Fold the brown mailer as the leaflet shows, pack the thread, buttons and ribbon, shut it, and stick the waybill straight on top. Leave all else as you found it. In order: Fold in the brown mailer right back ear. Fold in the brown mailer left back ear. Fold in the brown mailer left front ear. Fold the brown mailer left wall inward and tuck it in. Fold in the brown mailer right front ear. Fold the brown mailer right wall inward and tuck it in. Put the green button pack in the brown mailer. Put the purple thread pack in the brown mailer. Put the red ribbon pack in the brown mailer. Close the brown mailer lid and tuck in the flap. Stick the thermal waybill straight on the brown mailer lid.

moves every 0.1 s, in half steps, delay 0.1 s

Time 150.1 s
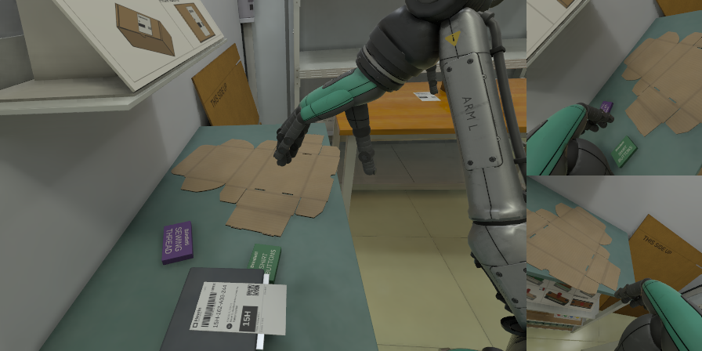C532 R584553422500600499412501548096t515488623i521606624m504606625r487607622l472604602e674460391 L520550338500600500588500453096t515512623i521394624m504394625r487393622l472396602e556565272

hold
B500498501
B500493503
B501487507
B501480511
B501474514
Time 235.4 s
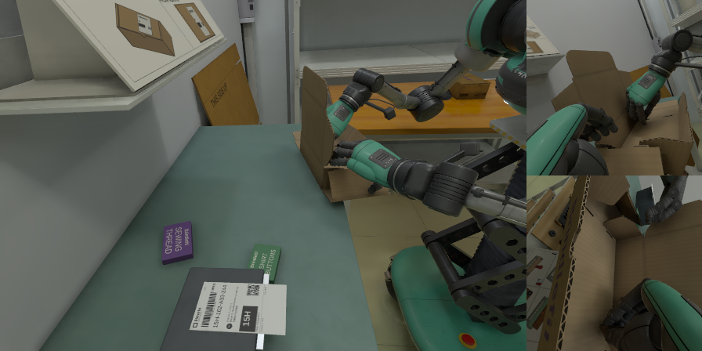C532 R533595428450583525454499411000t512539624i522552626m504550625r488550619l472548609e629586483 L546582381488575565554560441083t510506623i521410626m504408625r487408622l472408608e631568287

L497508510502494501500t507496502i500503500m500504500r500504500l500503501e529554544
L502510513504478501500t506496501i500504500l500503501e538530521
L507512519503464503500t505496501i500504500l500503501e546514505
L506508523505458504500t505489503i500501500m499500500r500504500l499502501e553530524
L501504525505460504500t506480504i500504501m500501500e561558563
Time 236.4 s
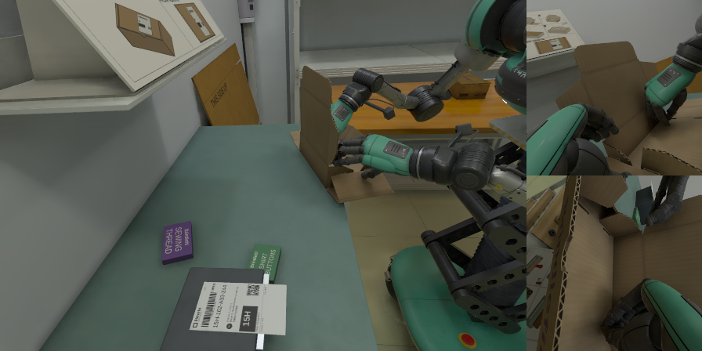C532 R533595429450583525454499411000t511539624i522552626m504551625r488551620l472548609e629585483 L545582386463575554573560467051t515483626i521419626m504414625r487414622l473413610e647587308

R502530499 L484502504490486493500t501484496i500514498m500513500r500507500l500506500
L486502506482476497500t501489497i500510499m500509500
L486504506475470501500t500497499i500502500m500503500
L486504506470466502500t499506501i500496500m500498500
L486506506471466500500t499510503i500494501r499498500e490518570
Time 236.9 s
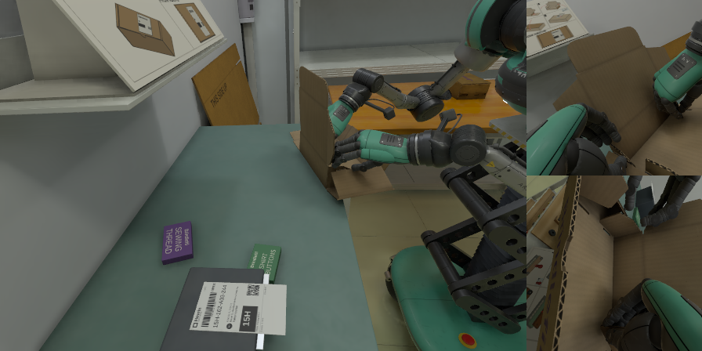C532 R533595429450583525454499411000t511539624i522552626m504551625r488551620l472548609e629585483 L542582386455583534580554474024t516467621i521431624m504427624r488424622l473420610e648594326

L486508506474470495500t499510503m500498501e469510543
L488510507479476488500t500507502i500497501e452504523
L490512507484486483500t500506501r499498500e443498504
L490514505491496481500t500506500r499500500l500502500e448494493
L493514504t501507501i500499500e469496493
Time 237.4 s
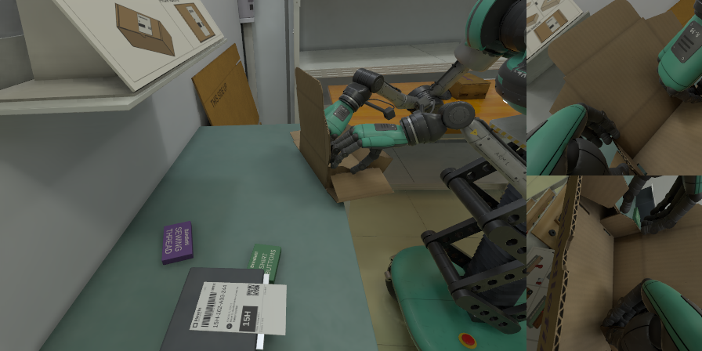C532 R533595429450583525454499411000t511539624i522552626m504551625r488551620l472548609e629585483 L541582387457590508588544483035t514476624i521425626m504427625r487424621l473420610e637595331

L493512502
Lt502506501r501500500
Lt502505500m500496501r501499500
Lt502505500
Lt502505500
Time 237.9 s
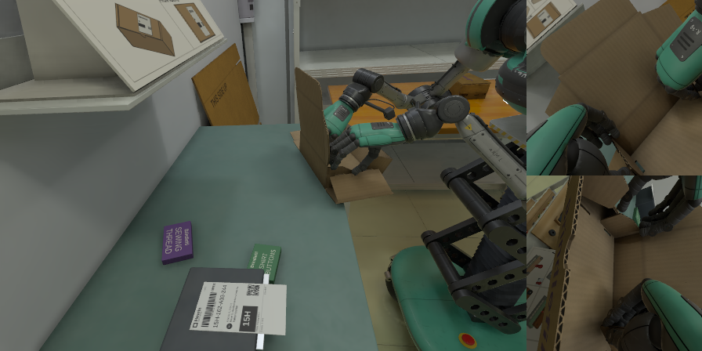C532 R533595429450583525454499411000t511539624i522552626m504551625r488551620l472548609e629585483 L541583387460591508590541483040t514481624i521424626m504427625r488425621l473421610e636595331

L493514502m501495501
Lt502504500r500498501
L493516502m501494502
hold
Lt502504501m501494502r499499500
Lm500493502
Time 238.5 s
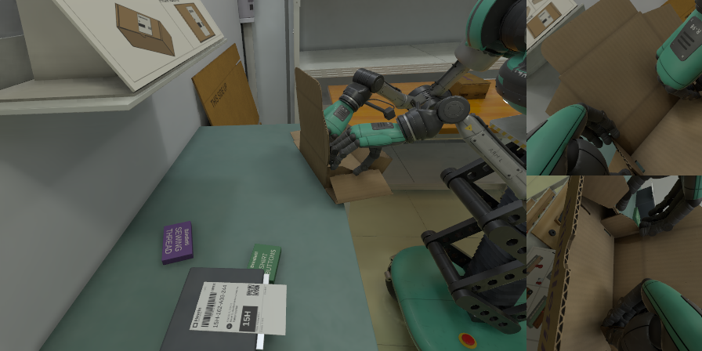C532 R533595429450583525454499411000t511539624i522552626m504551625r488551620l472549609e629585483 L541583387459591508589542483042t515482624i521424626m504426625r488424622l473421610e636595331

Lt502503501
Lm500492502
L493516502
R501530498502500494500 L494514500
R500532500 Lt502502500m501492502
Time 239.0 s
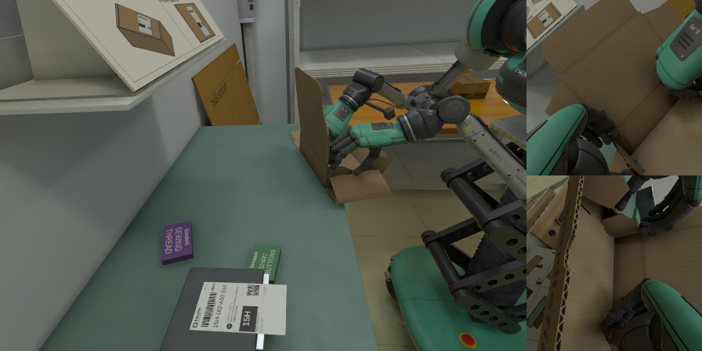C532 R533595429450583525454499411000t511539624i522552626m504551625r488551620l472549609e629585483 L541583387459591508589541483043t515483625i521424626m504426625r487424622l473421610e636595331

R499534504501500496500 L492512500499502498500m501492502
R498534506501502496500 L487512496499504498500
L477512493501508498500m500492502
R497534503502500494500 L467512491501514498500
L464510489499516498500t501501500
